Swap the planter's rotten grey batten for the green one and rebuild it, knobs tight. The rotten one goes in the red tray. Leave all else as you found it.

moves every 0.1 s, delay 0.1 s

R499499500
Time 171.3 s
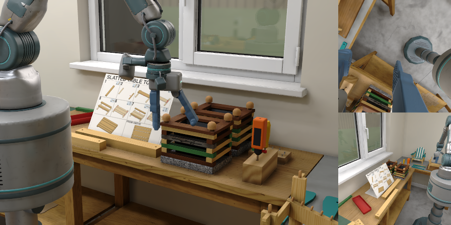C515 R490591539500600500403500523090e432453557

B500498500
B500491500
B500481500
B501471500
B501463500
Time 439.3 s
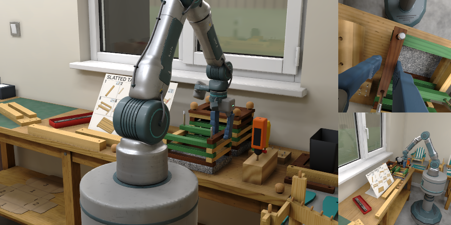C515 R543633643500600502417499555033e505498589

R498483501
R498472501
R499462500
R499456499
R505455495500496500500
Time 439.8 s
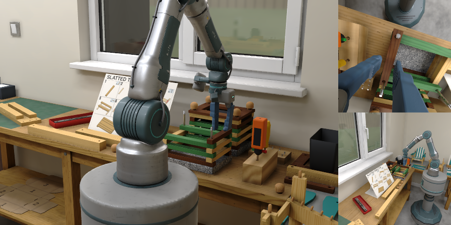C515 R542620643500600502417499555033e500494581

R514457490500491500500
R524461483500485500500
R533465477499480500500
R538470474499476500500
R542475472499475500500
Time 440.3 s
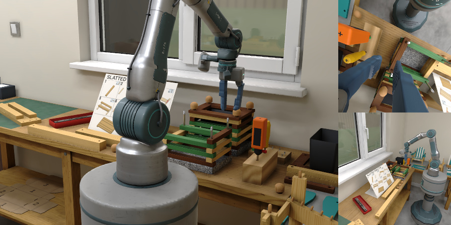C515 R555599634500600502405499530033e498491571

R543482470499474500500
R545490469499472500500
R545496469499471499500
R546499469499472499500
R545502468499472499500
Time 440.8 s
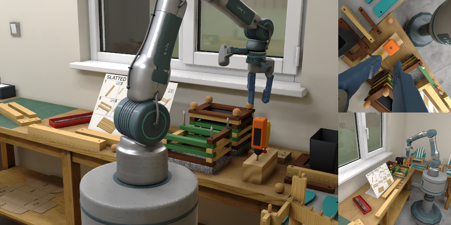C515 R578594619499600501402499482033e507492569

R545506469499472499500
R542516471500474499500
R536529475500478499500
R529540479499482499500
R524546483499484498500
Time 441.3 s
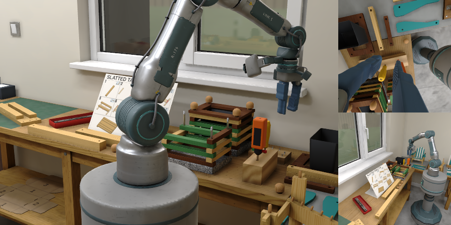C515 R597603606498600501416499445033e522499569

R521549485500486498500
R519550486500487499500
R519550486500488499500
R519549486500488499500
R519549486500488499500
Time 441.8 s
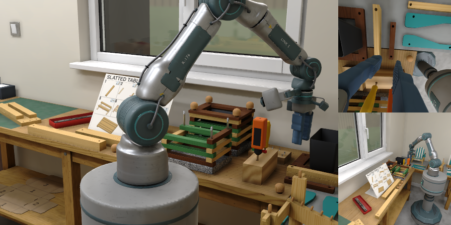C515 R609631598499600501433500425033e538510571

R518549487500488499500
R515545489500490499500
R509537492500494499500
R503523496500497499500
R500510498
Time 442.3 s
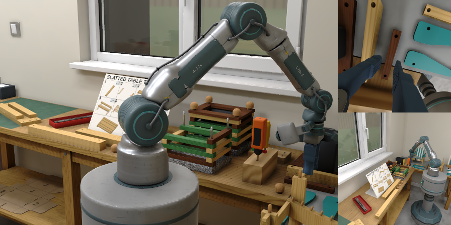C515 R616651593499600500445500417033e551522572

hold
hold
R499510500
R500521501
R500524502
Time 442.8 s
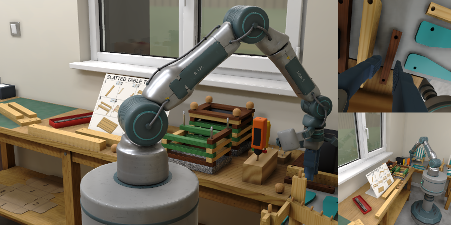C515 R616655593500600500445500416033e553525573

R501517503
R500508502
hold
hold
hold
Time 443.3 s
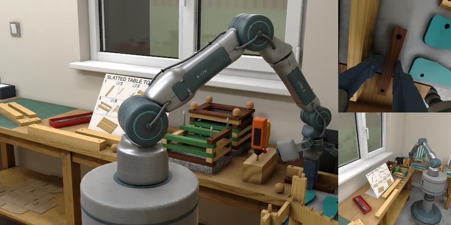C515 R617662594500600500445500416033e555528574

R499499499500500499479
hold
R499499499500500500500
hold
hold
hold
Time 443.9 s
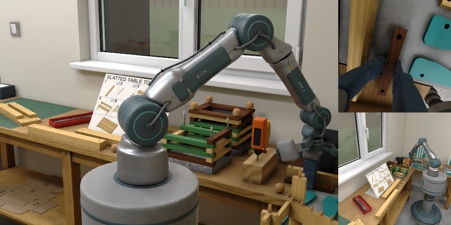C515 R617662594500600500445500416023e555528574

R499495500
R499488500
R498475500
R497461500500501500500
R494450503500502500500
R490445505500504500500
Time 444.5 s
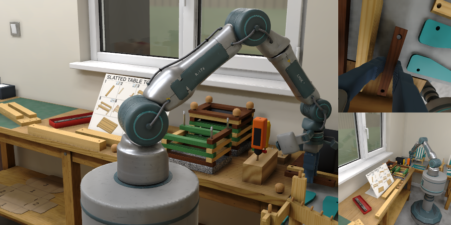C515 R616651594500600500444500417023e549520572

R487443507500505500500
R487442507500505501500
R487442507500505501500
R488443507500505500500
R487443508500505500500
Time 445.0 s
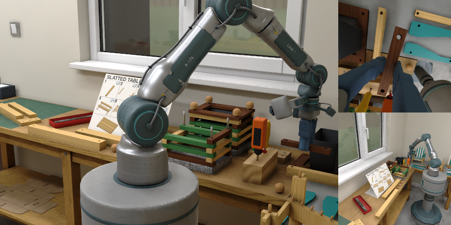C515 R610622598500600500438500422023e533506570

R486443508500505501500
R481447511500507501500
R473454516500510500500
R463467523500514500500
R455482527500518500500
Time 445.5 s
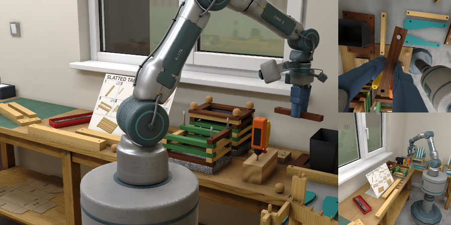C515 R601597605501600500428500431023e518497568

R451494529500519501500
R450498530500520501500
R450499530501520501500
R450499531501520500500
R449499531501519500500
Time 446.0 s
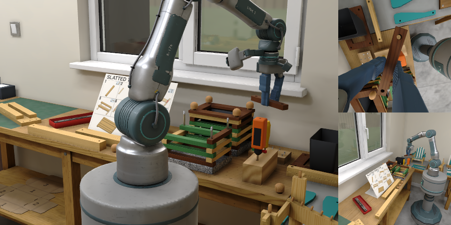C515 R574594622501600499407500463023e504492570

R449500531501519501500
R450502530501520501500
R451507530501520501500
R451511530500519500500
R452514530500519500500
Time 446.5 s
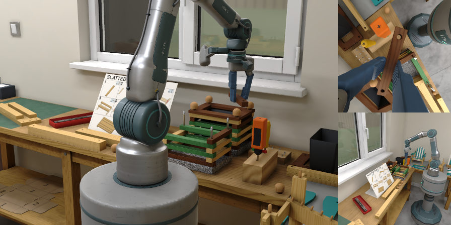C515 R549597638501600499400501497023e496490572

R452516529501519500500
R452516529501519501500
R452516529501519501500
R452516530501519501500
R452518529501519500500
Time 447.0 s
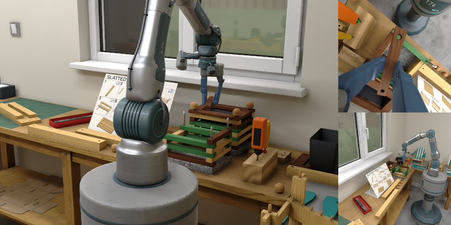C515 R528604652500600499404501527023e491492581

R453519529501519500500
R459520526501516500500
R467518521501513501500
R479512513501508501500
R490505505501504501500
